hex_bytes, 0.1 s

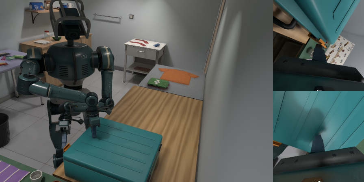R -166 707 847, 7 99 -13, 42 -15 -90, 0. L -308 740 783, 15 63 -76, 13 -77 -62, 0. Base. Camera 1646, 4 45 89, 100 -9 0

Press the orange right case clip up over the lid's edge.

800800800800800800FFF80E7FF7FD800800800F67800800800
